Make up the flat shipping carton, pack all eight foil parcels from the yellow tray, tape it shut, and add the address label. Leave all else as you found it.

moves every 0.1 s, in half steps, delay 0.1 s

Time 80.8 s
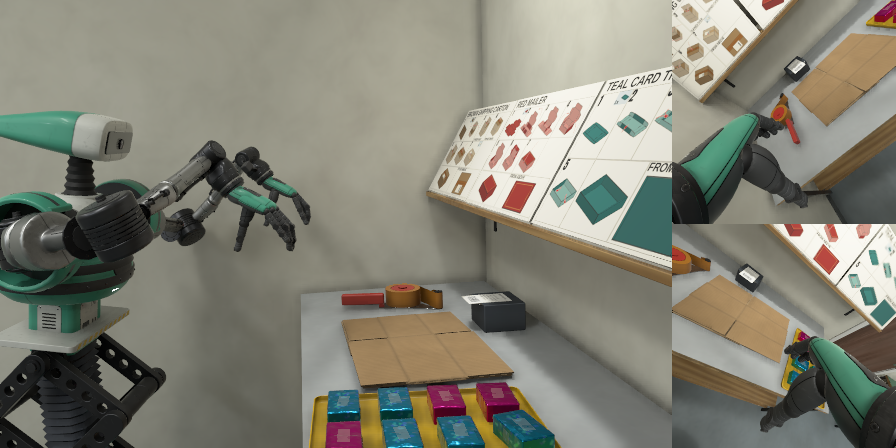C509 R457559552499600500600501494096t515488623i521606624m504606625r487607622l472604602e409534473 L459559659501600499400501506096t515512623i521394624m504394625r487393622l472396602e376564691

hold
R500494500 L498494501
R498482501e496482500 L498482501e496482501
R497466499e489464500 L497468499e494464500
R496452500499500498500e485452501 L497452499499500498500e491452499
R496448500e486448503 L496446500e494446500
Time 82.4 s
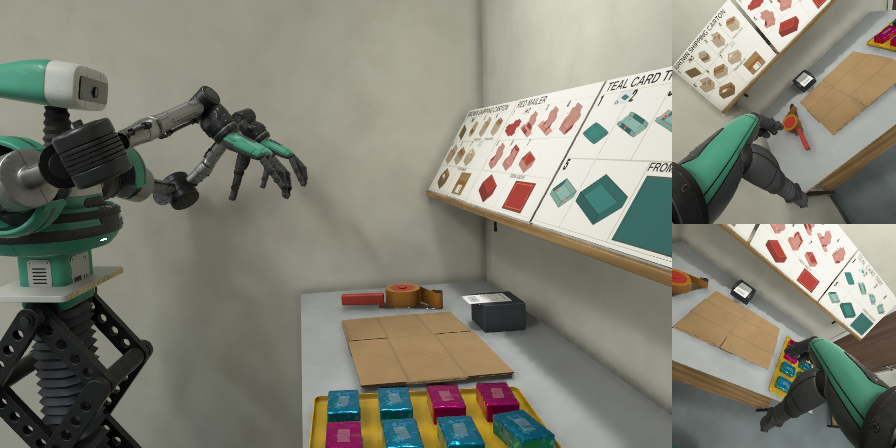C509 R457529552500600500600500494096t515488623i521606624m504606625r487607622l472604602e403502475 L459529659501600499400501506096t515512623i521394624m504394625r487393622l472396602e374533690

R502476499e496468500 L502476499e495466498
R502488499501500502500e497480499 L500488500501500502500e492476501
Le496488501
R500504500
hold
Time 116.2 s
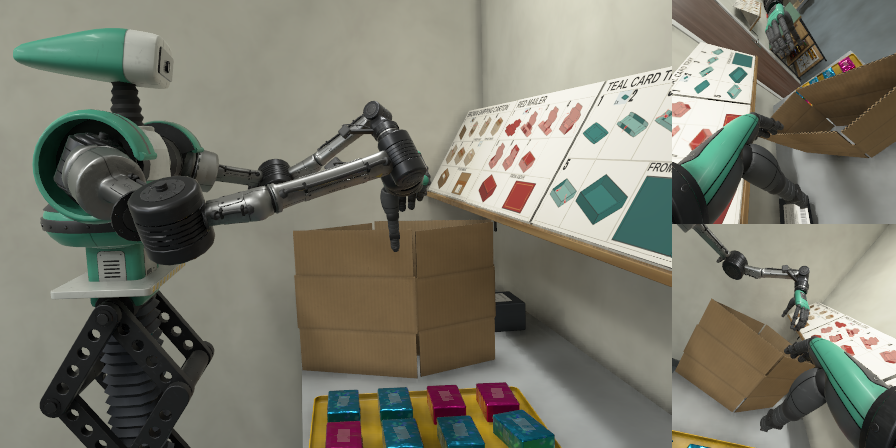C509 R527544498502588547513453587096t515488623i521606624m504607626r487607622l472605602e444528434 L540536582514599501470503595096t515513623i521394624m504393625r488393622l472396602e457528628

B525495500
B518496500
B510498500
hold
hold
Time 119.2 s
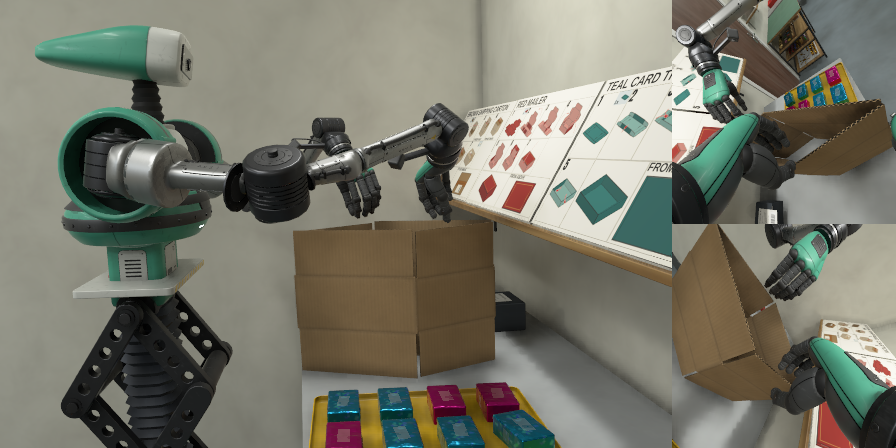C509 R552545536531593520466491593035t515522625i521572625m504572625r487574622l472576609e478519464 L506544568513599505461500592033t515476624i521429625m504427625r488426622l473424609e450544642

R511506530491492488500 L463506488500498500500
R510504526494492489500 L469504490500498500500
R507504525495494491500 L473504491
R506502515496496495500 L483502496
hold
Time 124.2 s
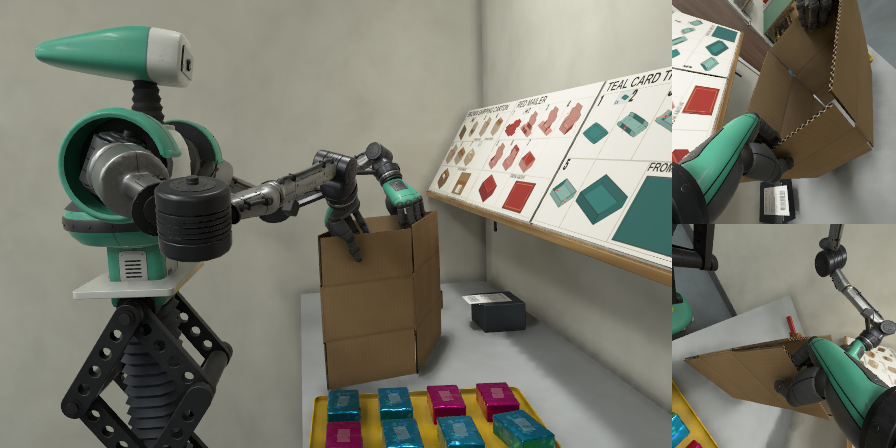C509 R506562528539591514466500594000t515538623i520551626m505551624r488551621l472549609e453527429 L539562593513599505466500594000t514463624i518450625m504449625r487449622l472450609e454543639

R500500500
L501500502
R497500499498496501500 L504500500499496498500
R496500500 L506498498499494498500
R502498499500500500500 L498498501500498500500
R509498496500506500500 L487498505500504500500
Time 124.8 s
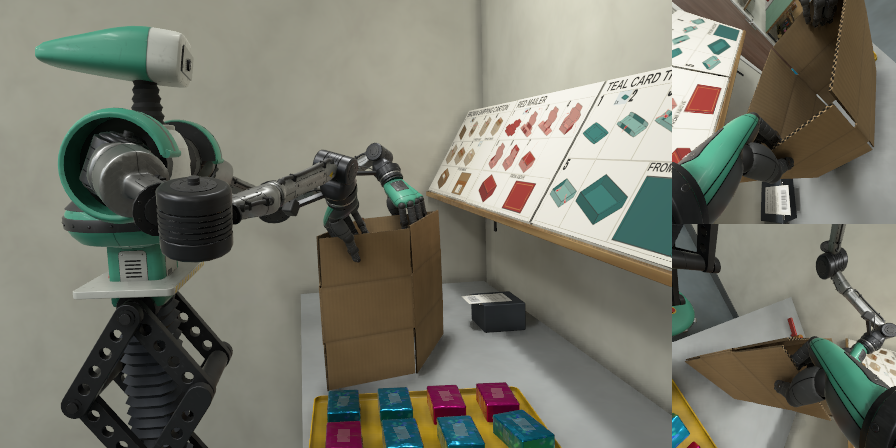C509 R505563528538591514464500593000t515538624i520551626m505551624r488551621l472549609e453528430 L540563593514599505465500594000t514463624i518450625m504449625r487449622l472450609e454543639

R518498496500508500500 L473498508500506500500
R523500493500508500500 L465498509500506500500
R529498493500510500500 L458500507500508500500
R533498496500512500500 L453500505500510500500
R534500500500512500500t503528487r500498500l500499499 L451500501501510502500
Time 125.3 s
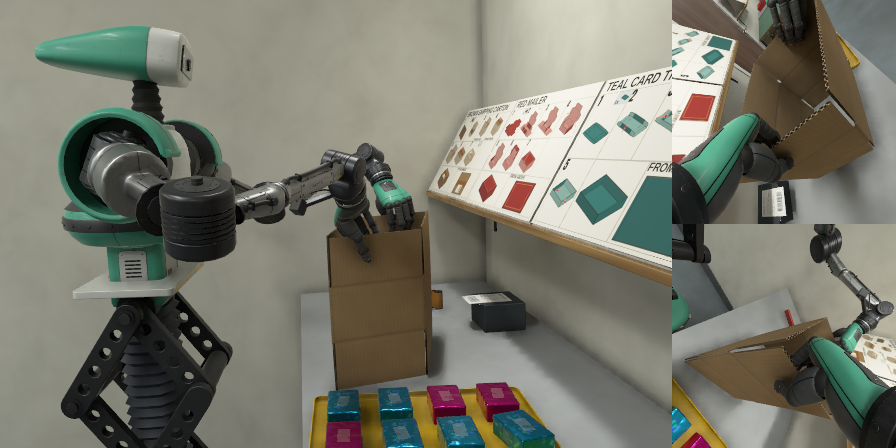C509 R512563526539592511473500596000t515538624i520551626m505551624r488551621l472549609e455528431 L530563595515599504473500596000t514463624i518450625m504450625r487449622l472450609e447545644

R533500503499510498500 L452500499499510503500
R530502501499510498500 L456502497499510503500
R525502504500508500500 L463504497500508500500
R518504504500506500500m500496498r501497499l500499500 L473504495500504500500
R510504505502506499500 L484504497498502501500
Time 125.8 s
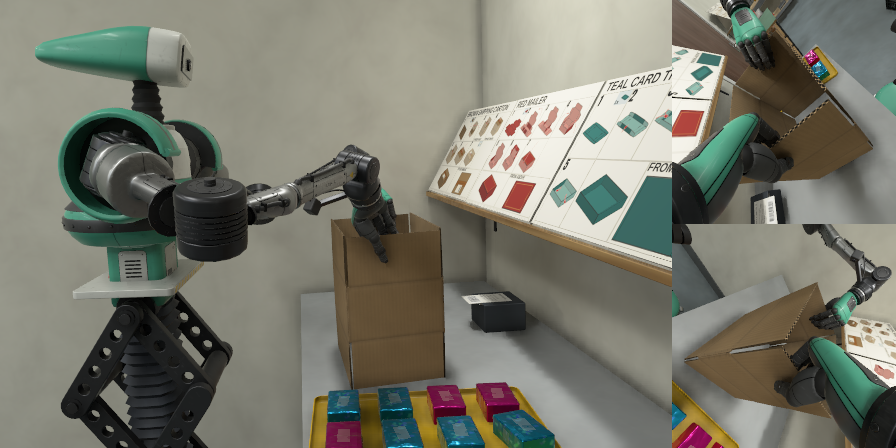C509 R520564527539592508480500598000t515538624i520550626m505551624r487551621l472549609e458529434 L520564594514599503481500598000t514463624i518450625m504450625r487449622l472450609e441545649

R505502502 L493502498
hold
L497498499501500502500
Lt502471486i501514493r501506497l501502499
hold
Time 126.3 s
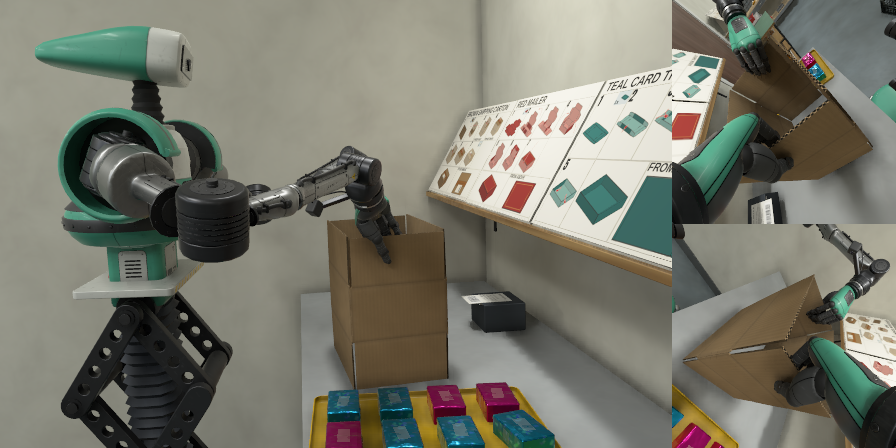C509 R521564527540591508482500598000t515538624i520550626m504551624r488550621l472550609e458529434 L519564594514599503482500598000t514463624i519450625m504450625r487450622l472450609e440545649

Rt503522491i499486494m500497499r500498499 Lt501478491i500511495m500505497r501504498
Rt501508498i500495499m500499500r500499500l500499500 Lt500492498i499504499m500502499r500501500l500501500
Rt500499500i501500500m500501500r500501500l500501500 Lt500501500i499500500m500499500r500499500l500499500
Rt501499500i502501501l500502500 L500500500t500501500i499499500m500499500r500498500l500498500
Rt501499500i500502500m500502500r500502500l501501500 Lt500501499i499497500m500498500r500498500
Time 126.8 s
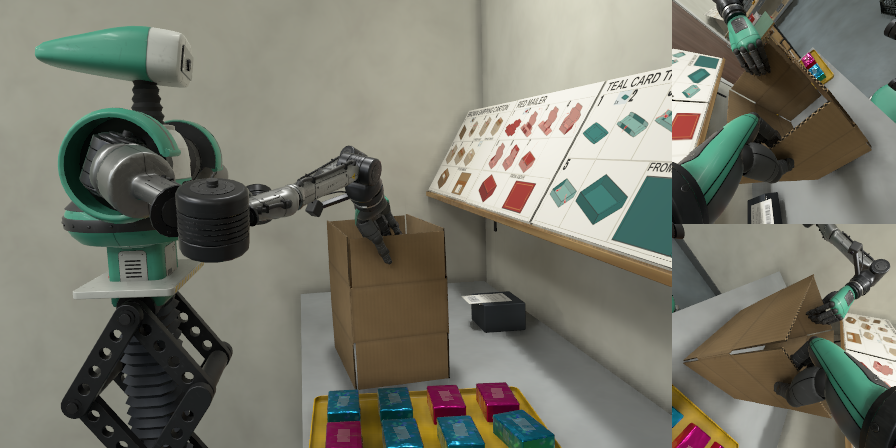C509 R521564527540591508482500598002t514535624i520552626m504552624r488551622l471550609e458529434 L519564594513599503482500598002t514465624i519449625m504448625r487448622l472449609e440545649

Rt500499500i500505501m500503500r500503500l500503500 Lt500501500m500497500r500497500l500497500
Rt500495499i500508499m500506500r500508500l500507500 L500498500t500505500i500492500m500493500r500493500l500493500
Rt500489500i501518499m500512501r500509500l500514500 Lt500510500i501486501m500489500r500487500l499487500
Rt500486500i501518499m500512501r500512500l500517500 Lt501514500i501486500m500485500r500483500l499481500
Rt500491501m500512501l500512500 Lt501516500i502484500m500483500r500483500l500479500
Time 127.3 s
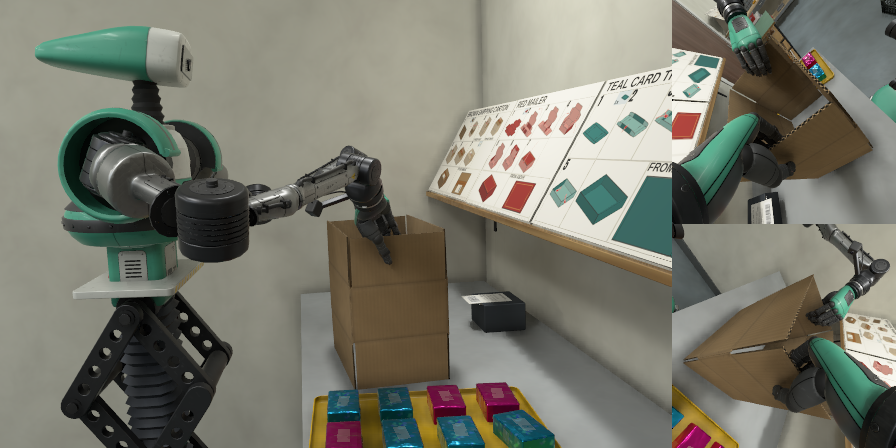C509 R521564527540591508482500598025t515525624i520567625m504564625r488562621l472564610e458529434 L519564594514599503481500598024t515475624i519435626m504436625r487435622l471435609e440545649

Rt500497500i501505500r500510500l501509500 Lt500517500i501482500m500482500r500482500l500482500
Lt500518500i501480500m500485500r501487500l501484500
Lt500518500i501481500m500483500r500485500l501483497
Lt500516500i501482500m500481500r500483499l500484495
Lt500514499i500483499m500480500r500483499l500486494
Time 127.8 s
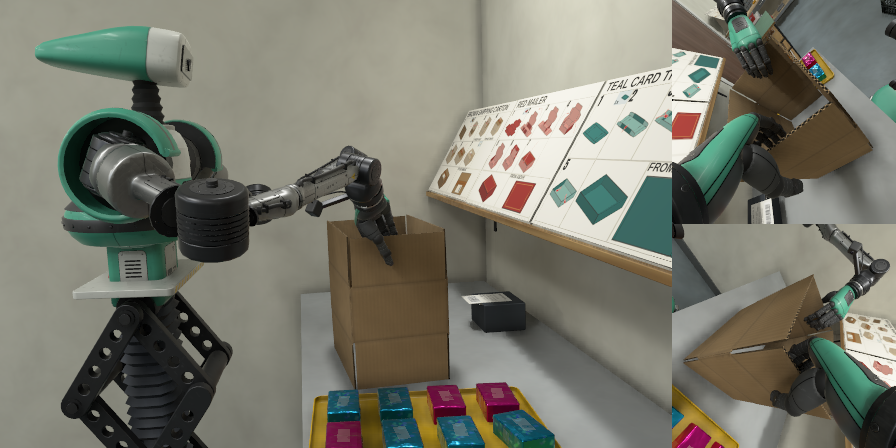C509 R521564527540591508482500598034t515522624i521572625m504571626r488572621l473573610e458529434 L519564594514599503481500598080t515502625i521406626m504408626r487409622l472405607e440545649

Lt500510498i500489498m500486499r500484500l500490495
Lm500492500l500495497
Lm500497500r500496500
Li500499500
hold
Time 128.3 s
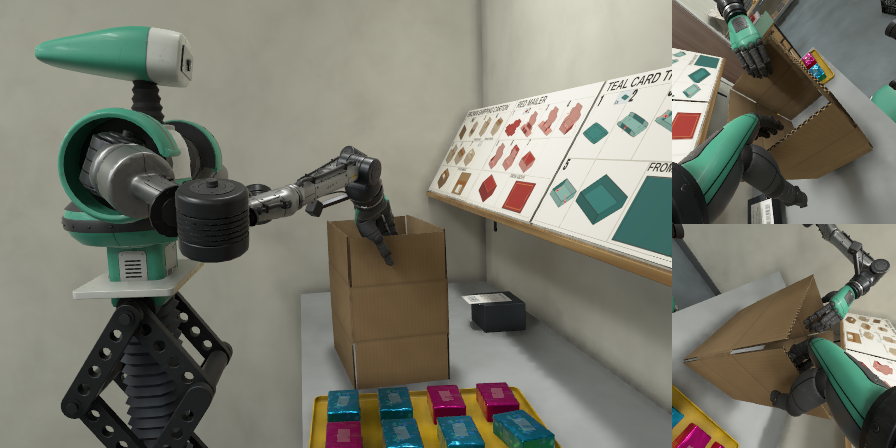C509 R521564527540591508482500598034t515522624i521572625m504571626r488572621l473573610e458529434 L519564594514599503481500598096t515512623i521394624m504393625r487393622l472396602e440545649

hold
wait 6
L502498499
R500496500 L503496497500498500500
R500484500 L505496496500496500500
R500468500 L505496496499496498500
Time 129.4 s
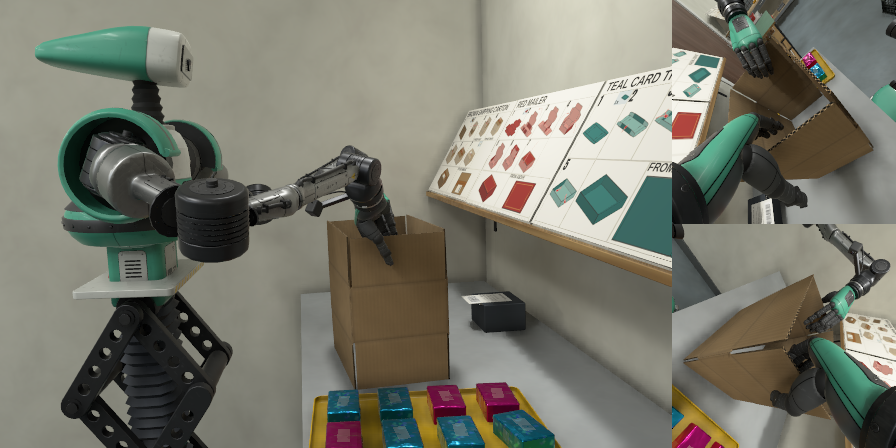C509 R521563527540591508482500598034t515522624i521572625m504571626r488572621l473573610e458528434 L519563594513599503480500598096t515512623i521394624m504393625r487393622l472395602e441545649

R498456501 L503494497
R498452501 L503494497500496500500
R500450500 L503496497498496501500
R499450498e507476502 L503496497498496501500
R500450496501500502500 L505496496
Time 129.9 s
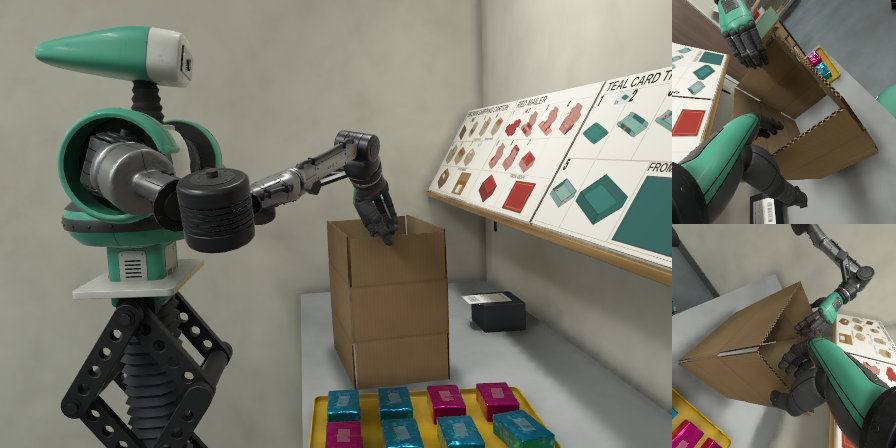C509 R521553527540591508482500598034t515522624i521572625m504571626r488572621l473573610e460525435 L520562593514599502477501597096t515512623i521394624m504393625r487393622l472395602e441545648

R501456491504502505500 L505494496500496500500
R500474487510502509500 L503496497
R500490483514504514500 L503496497499498498500
R501502480515504516500 L504496494499496498500
R501506480512504515500 L504496494500496500500
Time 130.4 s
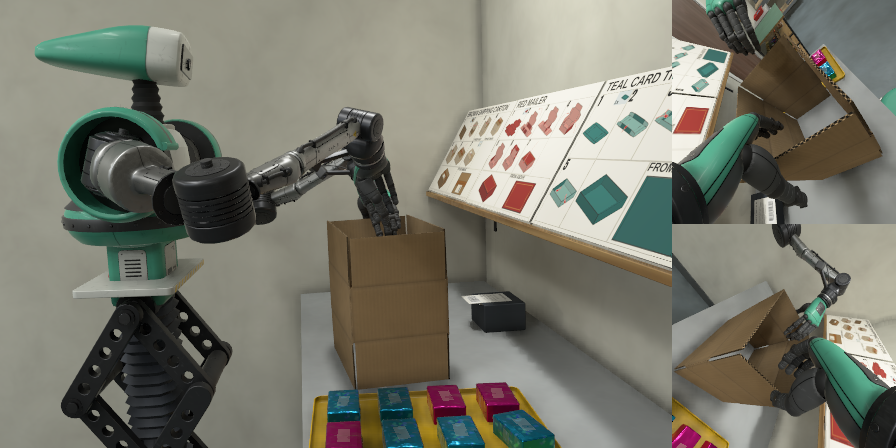C509 R520544524533593514485491598034t515522624i521572625m504571626r488572621l473573610e458523433 L522561592514599502474501597096t515512623i521394624m504393625r487393622l472395602e442545648

R501508480512504515500 L503496497500496500500
R501508480514504514500 L503496497
R499506481514504514500 L503494497500496500500
R499506481514504514500 L505494496
R499508481514504514500 L505494496500498500500
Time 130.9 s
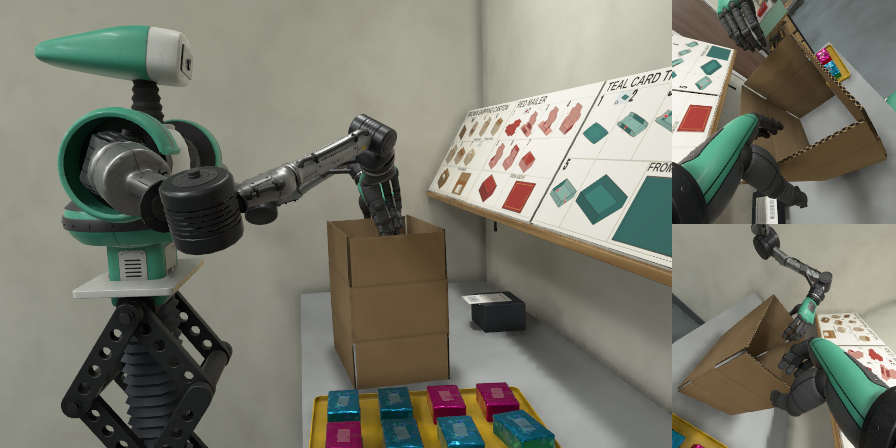C509 R520546519521595525490476597034t515522624i521572625m504571626r488572621l473573610e454526430 L523560591514599503471501596096t515512623i521394624m504393625r487393622l472395602e443545647

R499508481514502514500 L505496496498496501500
R501508480513502517500 L503496497
R501508480512504515500 L503496497499496498500
R499508481514504514500 L503494497
R499508481514504514500 L503494497500496500500
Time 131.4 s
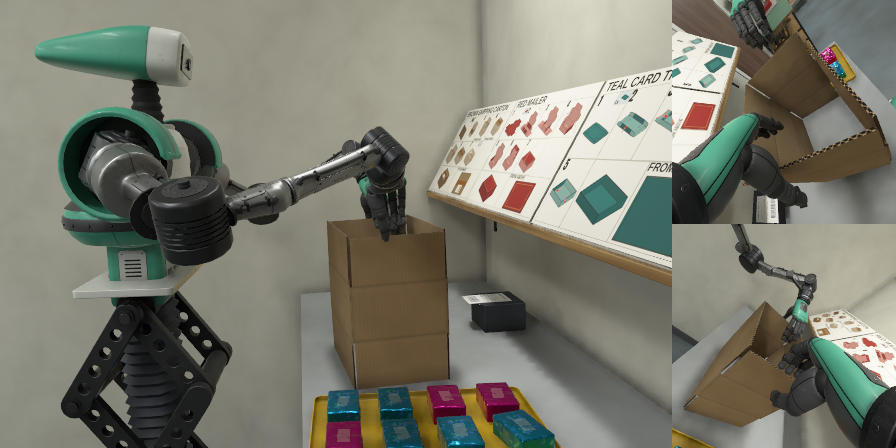C509 R520548515510593536497465593034t515522624i521572625m504571626r488572621l473573610e452528429 L524559590514599502468502595096t515512623i521394624m504393625r487393622l472395602e444545646

R500510483514504514500 L505496496500496500500
R500518487512504515500 L505496496500496500500
R499532496509502512500 L503496497
R496538508507502506500e496512501 L503496497500496500500
R497536514e498508501 L506496498
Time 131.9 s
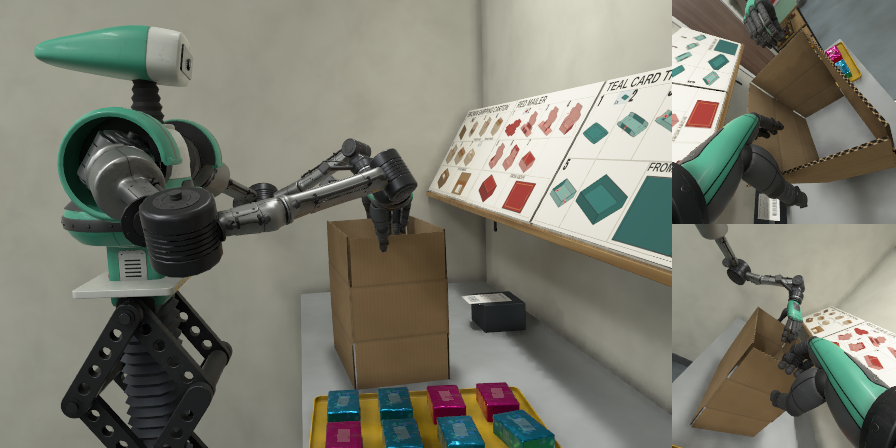C509 R519552512500589546505454589034t515522624i521572625m504571626r488572621l473573610e449532428 L525558589514599503465502594096t515512623i521394624m504393625r487393622l472395602e445545646

R498528511500500500500 L503494497499498498500
R498516507 L501496497
hold
hold
hold
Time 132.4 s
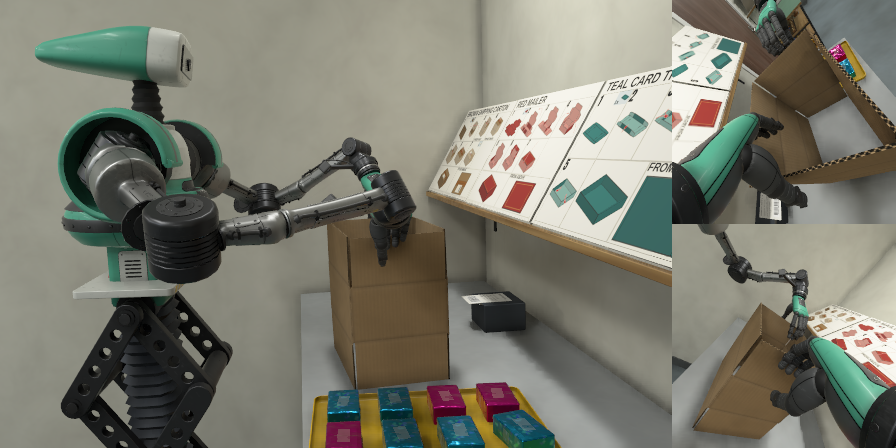C509 R519558514499588547506453588034t515522624i521572625m504571626r488572621l473573610e449534428 L526557588514599503463503593096t515512623i521394624m504393625r487393622l472395602e446545645

hold
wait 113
R498500511 L506500487
R496498525 L512500474500498500500
R495498532496500500500 L511498466
R494498534493500498500 L508498463
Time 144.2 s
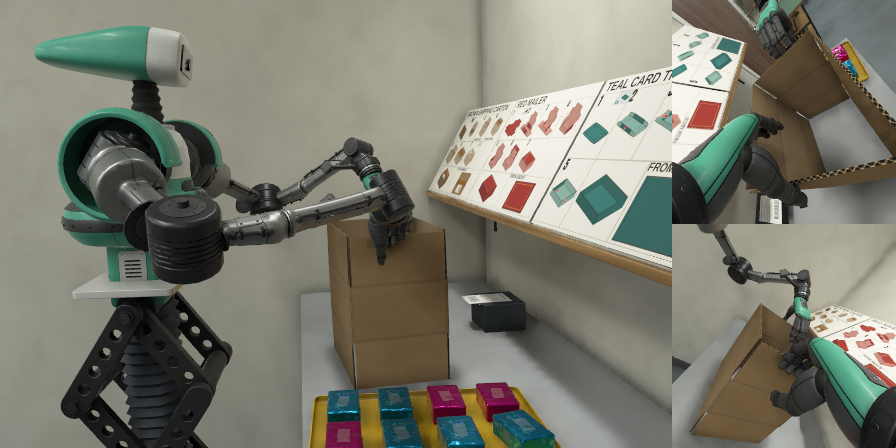C509 R518558519499589546506454589034t515522624i521572625m504571625r488572621l473573610e450534430 L527557584514599503463503593096t515513622i521394624m504393625r487393622l472395602e449545642

R493502539490500497500m500501500 L506500459
R493506543490500497500 L507504455
R490516548489500498500 L507510455t501498501
R490526553487500499500m500504500 L507516457
R490540553482498498500m500505501 L506522459
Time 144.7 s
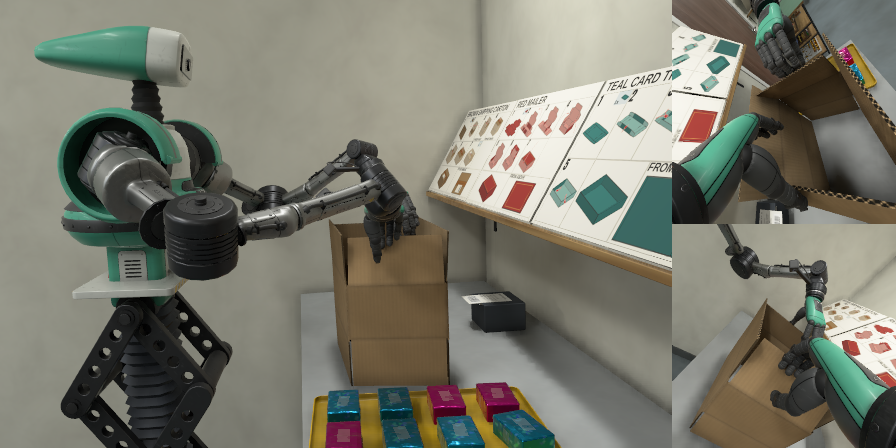C509 R516561530501593537505463593033t515522624i521571625m504568624r488572621l473573610e456534434 L529559572514599503463502593096t514518621i521394624m504393625r487393622l472395602e453547636

R491552550482498496500e528500528 L507530461t502493502
R492554537482500496500 L506536466t502490503
R495550521484500497500i500503501m500504501 L506540470t503488504
R498542511487500499500 L504540475t505490503
R500534504489500500500i500503501 L501540480498500501500t507490503
